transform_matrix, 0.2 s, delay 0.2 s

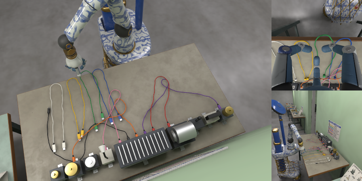R 216 -338 58, 10 -1 -99, 50 87 4, 30, tips 0 -23 133, 20 11 133, -20 11 133. Base. Camera 861 -229 1086, -37 16 -92, 34 94 2
matrix: -0.862 0.497 0.100 0.216 0.498 0.867 -0.015 -0.338 -0.094 0.037 -0.995 0.058; gripper: 0.030; thumb: 0.000 -0.023 0.133; index: 0.020 0.011 0.133; middle: -0.020 0.011 0.133
base: 0.000 0.000 0.000

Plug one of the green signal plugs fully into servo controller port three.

matrix: -0.835 0.484 0.261 0.309 0.498 0.867 -0.013 -0.319 -0.233 0.120 -0.965 0.070; index: 0.020 0.012 0.133
